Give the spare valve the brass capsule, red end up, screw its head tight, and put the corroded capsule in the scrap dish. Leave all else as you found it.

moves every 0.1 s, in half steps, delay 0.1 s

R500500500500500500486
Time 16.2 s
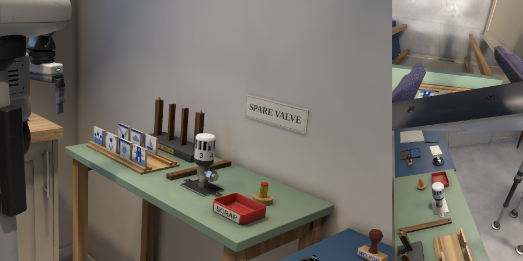C515 R399586582499600500411499546110e334542521

R511500500500508500500
R530500499499518498500
R558500498501538497500
R585498497502558499500e536504555
R606498495500570500500e553502571
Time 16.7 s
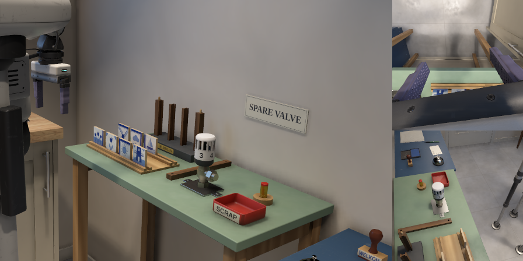C515 R411586582500600500426500568096e338544529

R612498495500572500500e562506576
R612500495500574500500e568508576
R612500495502576499500e576508573
R612500495502574499500e582508568
R612498495500574500500e587510564
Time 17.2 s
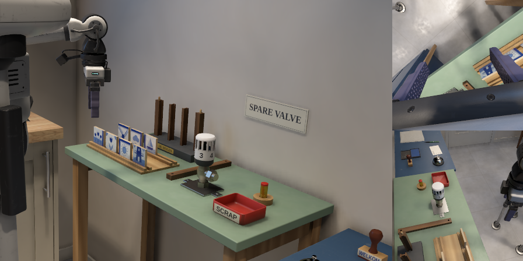C515 R441585580500600500486500599096e358545548

R612498495500574500500e594510559
R612498495499574498500e598510553
R613500496501574497500e599510546
R613500496502576499500e602510538
R612500495502576499500e605510530
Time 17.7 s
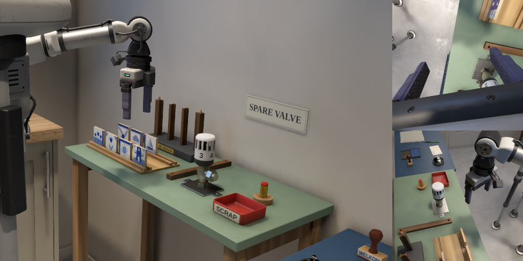C515 R471585579500600500553500585096e384548562

R612498495502574499500e607510523
R611498495501574497500e608508516
R611500495499574498500e612508508
R604500496500570500500e606508499
R594498496502562499500e595504493
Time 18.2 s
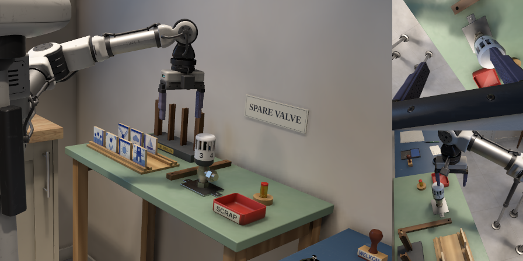C515 R500584577499600499595501532096e414550565

R572498496501548497500e572502492
R547500498501532497500
R522500502502516499500
R507500501502506499500
hold
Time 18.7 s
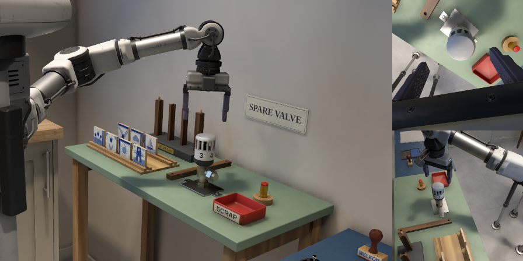C515 R512584577500600500600500506096e426551563

hold
R500500500500500500480
R503504501500508500500
R504512500500520500500
R506524500500540500500
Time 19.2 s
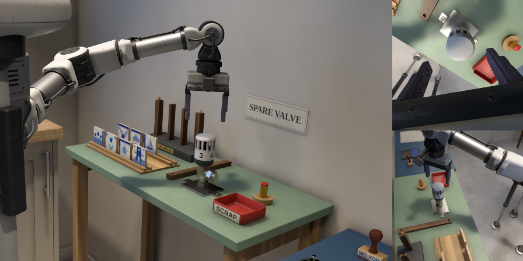C515 R512585577500600500600500499076e426552564

R506534500500558500500e502514504
R506540500500572500500e494500500
R503546501499580498500e491508504
R500552500499586498500e490528508
R500554500502590499500e493534509
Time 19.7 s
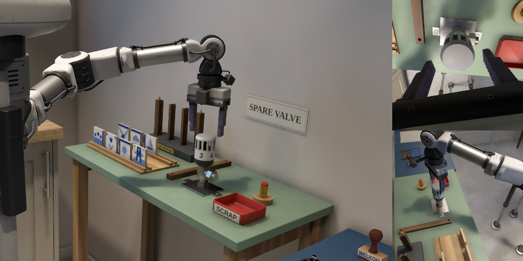C515 R513597576500600500578500438076e425556565

R500552500502588499500e497534508
R500546500500580500500e496532506
R500536500500560500500e497520503
R501522502500538500460
R500510500500518500460
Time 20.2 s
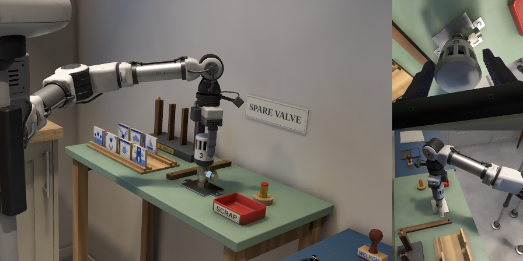C515 R513607576500600500527500404076e424562566

R500502500500506500460
hold
R500498500500498500460
R500500500500498500460
R500500500500498500490
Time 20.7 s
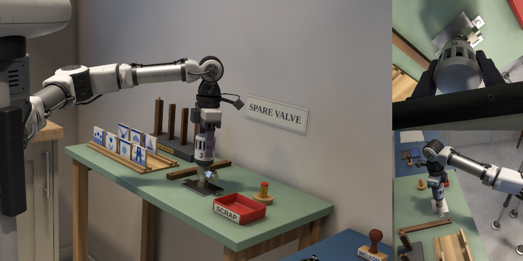C515 R513608576500600500524500403056e424563566

R500498500500500500490
R501498502500500500490
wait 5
R499498503500452500500
R501498502500406500500e497492499
R500498500500386500500
R500498500500384500500e497488499
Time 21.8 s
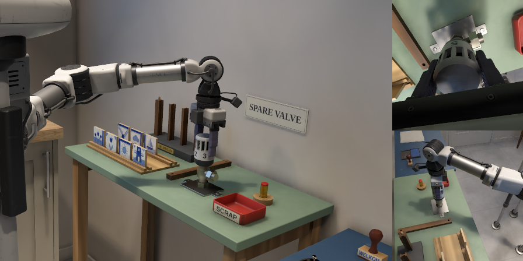C515 R513608576500600500570500429056e424562566

R500498500500384500500
R500498500498386501500e499488498
R500498500498386501500
R500498500498386501500e499488498
R500498500498386501500
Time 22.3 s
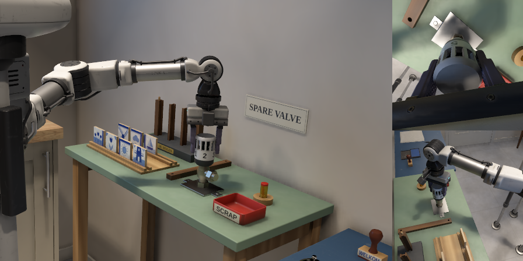C515 R513608576500600501597500526056e423559566

R500498500498386501500e501486497
R500498500498386501500
R502498499498388501500e503488497
R502498499497388499500e498484496
R503498501497386499500
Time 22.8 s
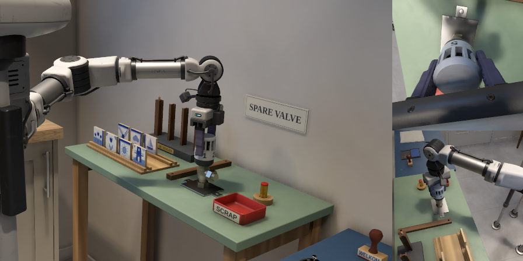C515 R513608576500600501527499596056e423556565

R503498501497386499500e501488497
R503498501497386499500e500482496
R503498501497386499500
R503498501497386499500e500484496
R503498501497386499500
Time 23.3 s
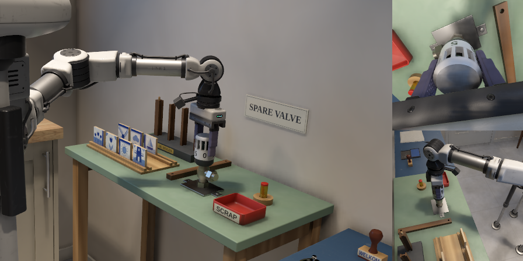C515 R513608576499600501437499578056e423553564

R503498501497386499500e502482495
R503498501497386497500
R503498501498386496500e498480494
R503498501499386498500
R503498501499386498500
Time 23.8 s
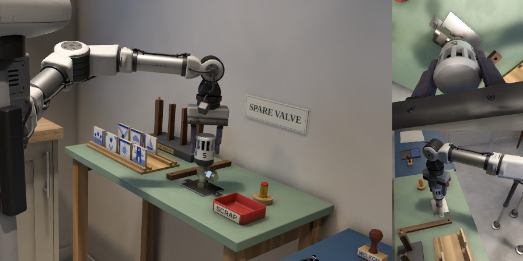C515 R513608576499600500403499475056e424547563

R503498501499386498500e496502502
R501498502499386498500
R501498502499386498500
R501498502499394498512e497480493
R503498501499432498500
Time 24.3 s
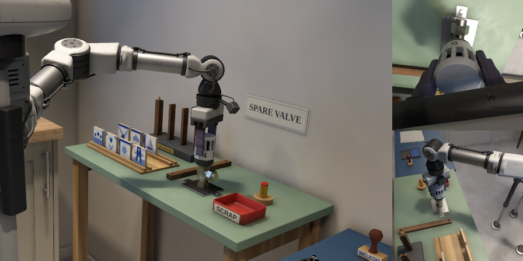C515 R513607576499600500471500404056e424545562

hold
hold
R500500500500500500500
hold
R500500500500508500500
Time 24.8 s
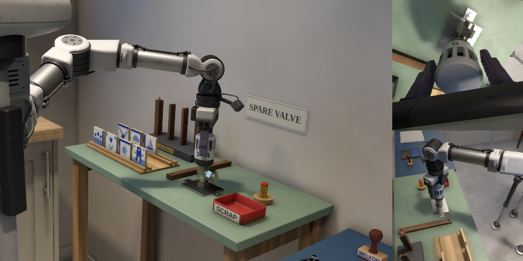C515 R513607577500600500483500401068e424544562

R500500500500546500500
R500500500500588500500e496516506
R498500501502610499500
R500500500501614497500e497520508
R500502500500614500500
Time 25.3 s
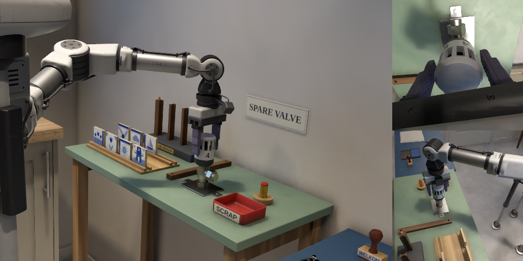C515 R513607577500600500420501440068e423548563

R500500500500614500500e500516504
R500500500500614500500
R497500499502612499500e498516505
R500502500502612499500
R500500500500614500500e502514504
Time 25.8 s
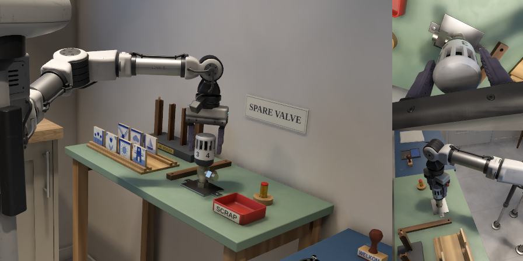C515 R513607576500600500408500538068e423553565

R500500500500614500500
R500500500502614499500e499512503
R500502500502614499500
R500500500500614500500e501512502
R500500500500614500500
